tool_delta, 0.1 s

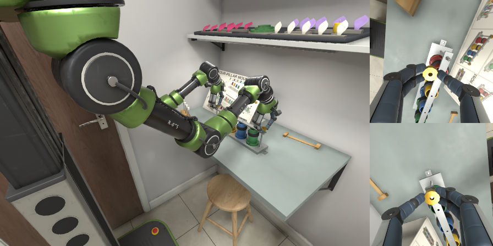R 341 488 716, 0 100 -3, -96 -1 -30, 20, tips 0 -19 145, 12 17 146, -12 19 147. L 154 468 951, 1 100 1, 72 -1 70, 20, tips 0 19 145, 12 -18 147, -12 -18 147. Base. Camera 1484, -4 52 85, 100 8 0

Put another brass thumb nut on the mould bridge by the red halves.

R501500501500500500485t500508498i500493497m500492497 L524536492501500494485t500492497i500507497m500508497 B500500500
